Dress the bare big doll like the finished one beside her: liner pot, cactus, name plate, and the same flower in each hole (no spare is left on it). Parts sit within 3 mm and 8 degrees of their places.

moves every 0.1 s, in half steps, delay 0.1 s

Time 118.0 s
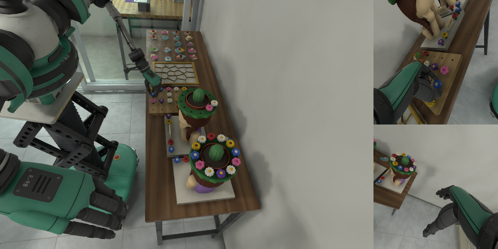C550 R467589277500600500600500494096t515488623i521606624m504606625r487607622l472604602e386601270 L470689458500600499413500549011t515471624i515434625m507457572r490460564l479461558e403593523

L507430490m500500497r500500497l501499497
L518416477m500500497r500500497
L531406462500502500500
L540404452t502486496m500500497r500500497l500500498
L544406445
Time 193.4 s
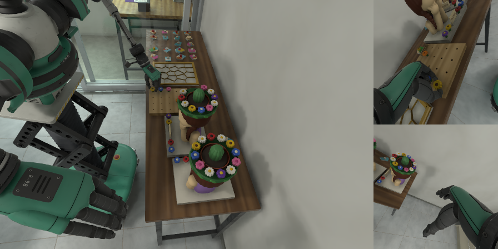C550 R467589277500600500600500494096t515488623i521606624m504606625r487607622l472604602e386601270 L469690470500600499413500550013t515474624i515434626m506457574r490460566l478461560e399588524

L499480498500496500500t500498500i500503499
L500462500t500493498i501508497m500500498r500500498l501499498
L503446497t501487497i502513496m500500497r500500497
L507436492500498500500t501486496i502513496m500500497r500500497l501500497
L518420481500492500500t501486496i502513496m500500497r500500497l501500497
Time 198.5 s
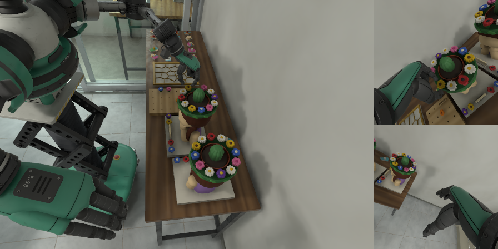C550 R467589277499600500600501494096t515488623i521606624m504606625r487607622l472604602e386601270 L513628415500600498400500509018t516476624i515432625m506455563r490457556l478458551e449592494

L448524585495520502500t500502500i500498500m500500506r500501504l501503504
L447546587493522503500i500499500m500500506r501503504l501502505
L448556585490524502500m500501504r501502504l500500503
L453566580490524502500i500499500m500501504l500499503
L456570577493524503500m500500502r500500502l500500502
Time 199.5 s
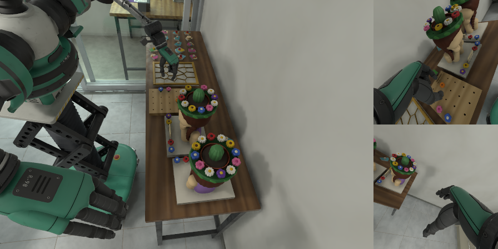C550 R467589277500600500600500494096t515488623i521606624m504606625r487607622l472604602e386601270 L490654453493599487411500546022t515479624i515427626m506456574r490460565l479461560e407588523

L467588563495518504500
L469588558496516502500
L473584552496512502500
L478568538498508501500
L485546526
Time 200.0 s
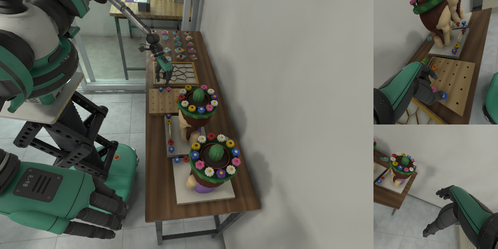C550 R467589277500600500600500494096t515488623i521606624m504606625r487607622l472604602e386601270 L482676468488598483419500558022t515479624i515427626m506456574r490460566l479461560e403589524

L492524512500502500500
hold
hold
hold
hold
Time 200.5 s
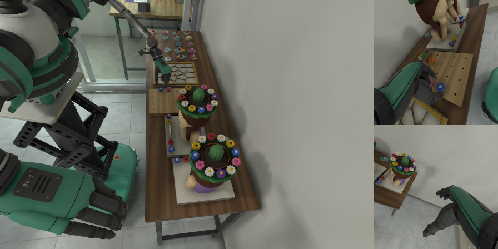C550 R467589277500600500600500494096t515488623i521606624m504606625r487607622l472604602e386601270 L480683472488598483420500560022t515479624i515427626m506456574r490460566l479461560e403590524

L500514500
L500530500
L499538498
L500532500
L500520500500502500500
hold
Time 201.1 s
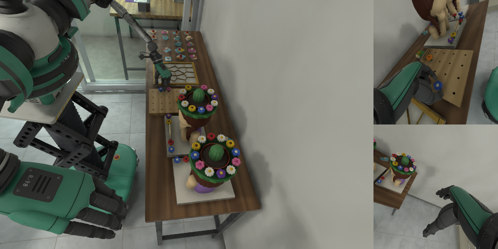C550 R467589277500600500600500494096t515488623i521606624m504606625r487607622l472604602e386601270 L480689472488598483420500560022t515479624i515427626m506456574r490460566l479461560e406593523

hold
hold
Lt500496500i500505500
L500500500500504500500
L500500500500506500500t500496500i500505500
L502500499500506500500t500497500i500505500
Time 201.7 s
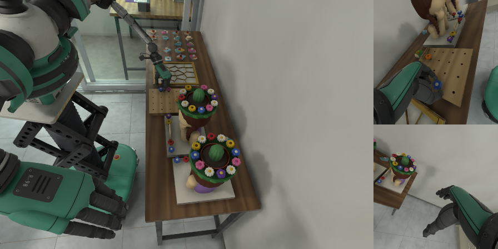C550 R467589277500600500600500494096t515488623i521606624m504606625r487607622l472604602e386601270 L480690472487598483421500561017t515476624i516431626m506456574r490460566l479461560e406594522

L502500499500504500500t500497500i500505500
L500496500500504500500t500497500
L500482500t500499500i500503499
L500464500t500493498i501508497m500500499r500499498l500500499
L501446497500502500500t501488497i502513496m500500497r500500497l501500497
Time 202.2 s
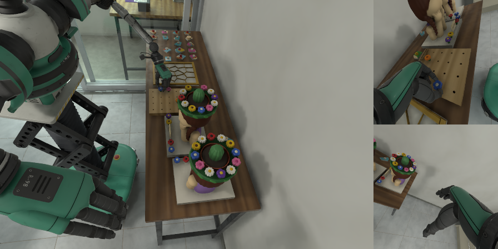C550 R467589277500600500600500494096t515488623i521606624m504606625r487607622l472604602e386601270 L480689471487598483423500564013t516474624i515435626m506456574r490460566l479461560e407594522

L506434495500504500500t501486496i502513496r500500497
L519422483500506500500t501486496m500500497r500500497l501500497
L531412471500508500500m500500497r500500497l501500497
L539410460501510502500m500500497r500500497
L543412454501510502500t501487497m500500497r500500497l500500498
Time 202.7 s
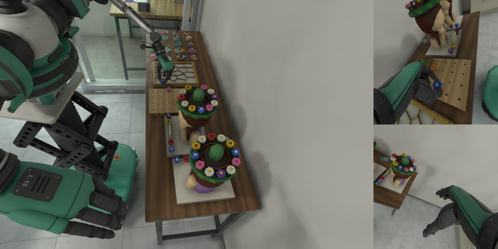C550 R467589277500600500600500494096t515488623i521606624m504606625r487607622l472604602e386601270 L483671468486598484426501567011t515473624i516436625m507456570r490460562l479461556e404589523

L546416451500512500500e542502490
L549418447500512500500m500500497r500499497l500499498
L552420444498512501500
L552424440498512501500m500500497
L553428437500512500500r499499499l500499499
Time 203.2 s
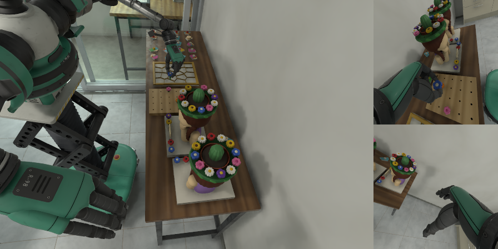C550 R467589277500600500600500494096t515488623i521606624m504606625r487607622l472604602e386601270 L495650456484598486433500574011t515473624i516437625m507456565r490460558l479460552e415590520

L554432434500512500500
L555436432499512498500m500499499r500499499l500499499
L556440429499510498500
L558448424500508500500
L556456420500508500500r500498499e576488435
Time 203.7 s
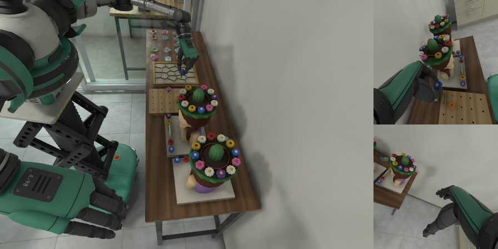C550 R467589277500600500600500494096t515488623i521606624m504606625r487607622l472604602e386601270 L509633439483598488441500581012t515473624i516437625m507455563r490458556l478459551e434592510

L553470417e570488431
L547482420501504497500e561492431
L534496434e544498445
L522506455499502498500e526500464
L511508480
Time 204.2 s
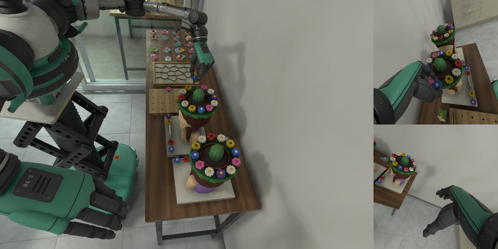C550 R467589277500600500600500494096t515488623i521606624m504606625r487607622l472604602e386601270 L521626419482598489446500584012t515473624i516437625m507455563r490457556l478459551e450590493

L504502494
hold
hold
hold
L500504500
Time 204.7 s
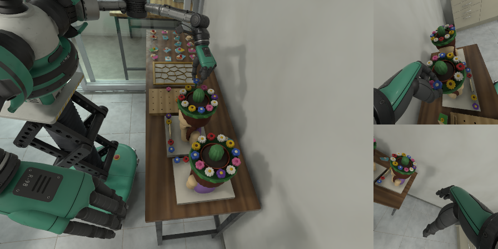C550 R467589277500600500600500494096t515488623i521606624m504606625r487607622l472604602e386601270 L523627416483598489446500584012t515473624i516437625m507455563r490457556l478459551e452590491

L500508500
L498510501t502486496l500499500
L498508501
L500508500
L500510500
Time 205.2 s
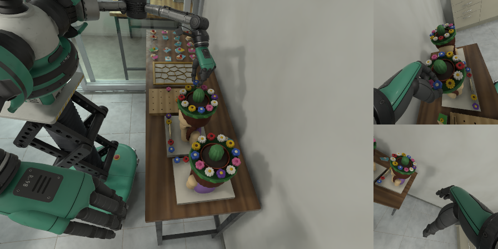C550 R467589277500600500600500494096t515488623i521606624m504606625r487607622l472604602e386601270 L522629416483598488446500584012t516473624i516436625m507455563r490457555l478458551e452591491

L500510500
L498510501
L500510500
L500510500
L500510500
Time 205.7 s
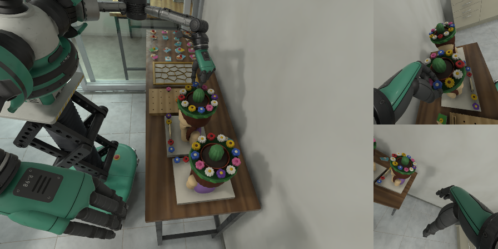C550 R467589277500600500600500494096t515488623i521606624m504606625r487607622l472604602e386601270 L523632416483598488446500584012t516472624i516436625m507455563r490457555l478458551e451592491

L498508501
hold
L501502502
hold
L500500500
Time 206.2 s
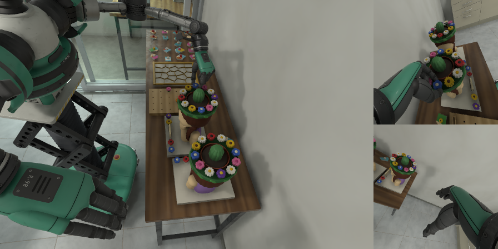C550 R467589277500600500600500494096t515488623i521606624m504606625r487607622l472604602e386601270 L523633416483598488446500584012t516472624i516436625m507455563r490457555l478458551e451592491

Lt501490498i501510498
L498498501501502502500t500497499i500503499
L500498500501504502500t500501500i500500499
L500498500500506500500t500502500i500499500
L500496500t500502500i500499500
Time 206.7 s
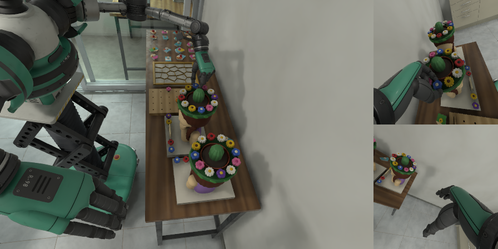C550 R467589277500600500600500494096t515488623i521606624m504606625r487607622l472604602e386601270 L523633416482598489447500585014t516474624i515435625m507455563r490457555l478458551e452593491

L499478503500504500500t500502500i500498500
L498456505500502500500t500505500i500494500m500501502r500501501l500501501
L491432519t500505500i500493500m500501505r500501502l500500503
L481420537501498497500m500502507r500502506l500501504
L464418556504496494500t500502500i500497500m500501507r500501504l501502506e463464554
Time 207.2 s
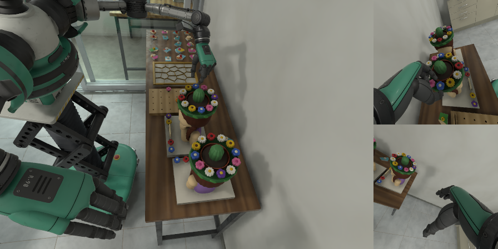C550 R467589277499600500600501494096t515488623i521606624m504606625r487607622l472604602e386601270 L521623419482598489449500586022t515479624i515428625m507456567r490458557l478458553e452590491

L446428566506496493500m500500506r500501506
L431444566506498493500r500501505l500500502
L426462560506498493500l500500502
L435480545504498494500
L452492530503498497500r500500501l501501502
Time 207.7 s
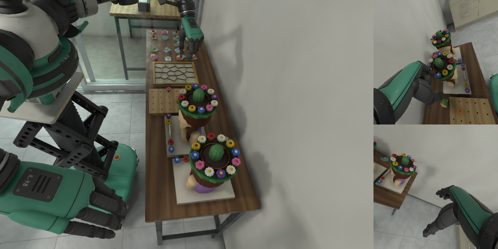C550 R467589277500600500600500494096t515488623i521606624m504606625r487607622l472604602e386601270 L507609435490599493446500584024t515480624i515426625m507457574r490460565l478460558e439584507

L473500514
hold
hold
hold
hold
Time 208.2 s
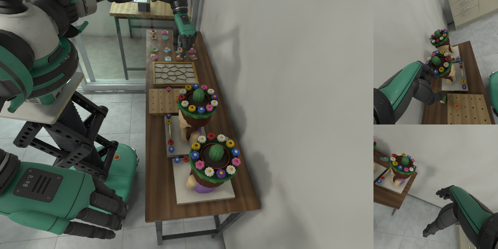C550 R467589277499600500600500494096t515488623i521606624m504606625r487607622l472604602e386601270 L502609437491599494446500584024t515480624i515426625m507457574r490460566l479461560e432584512

hold
hold
hold
hold
hold
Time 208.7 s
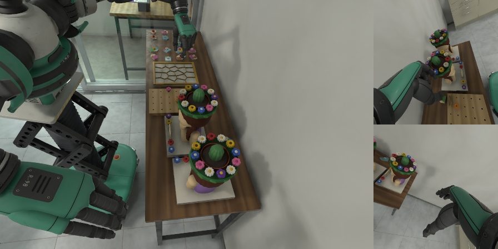C550 R467589277500600500600500494096t515488623i521606624m504606625r487607622l472604602e386601270 L502609437491599494446500584024t515480624i515426625m507457574r490460566l479461560e432584512

hold
hold
hold
hold
hold
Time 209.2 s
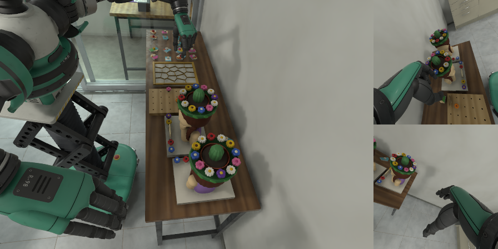C550 R467589277500600500600500494096t515488623i521606624m504606625r487607622l472604602e386601270 L502609437491599494446500584024t515480624i515426625m507457574r490460566l479461560e432584512

done
